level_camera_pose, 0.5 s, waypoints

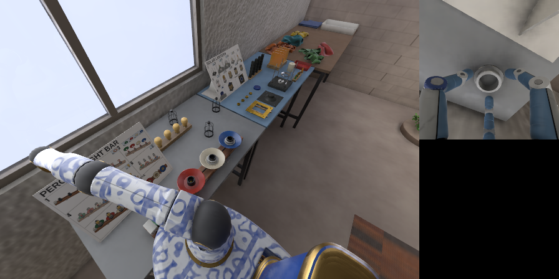R -609 755 356, 0 100 1, -64 1 -77, 65, tips 0 -41 146, 35 20 147, -35 20 146. Base. Camera 1600, 0 76 65, 100 0 0
R348689339500600501436501423065t500500500i500500500m500500500 B500500500

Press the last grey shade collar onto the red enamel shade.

R348690339500600501436501423055t500508500i493496500m506496500
